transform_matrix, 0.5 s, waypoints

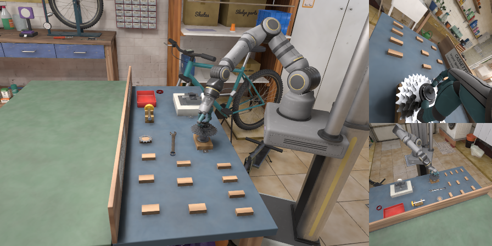R 420 244 888, 0 0 -100, 34 94 0, 22, tips 14 16 91, 14 63 92, 6 38 53. Base. Camera 278 1112 1377, 22 -85 -48, -96 -28 6
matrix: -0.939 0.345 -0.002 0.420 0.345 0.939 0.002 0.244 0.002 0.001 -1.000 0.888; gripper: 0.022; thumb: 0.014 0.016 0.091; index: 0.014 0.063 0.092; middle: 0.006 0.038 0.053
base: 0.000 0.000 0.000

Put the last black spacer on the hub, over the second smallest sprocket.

matrix: -0.939 0.345 -0.002 0.438 0.345 0.939 0.001 0.248 0.002 0.001 -1.000 0.913; gripper: 0.026; thumb: 0.014 0.013 0.091; index: 0.014 0.066 0.092; middle: 0.006 0.037 0.057
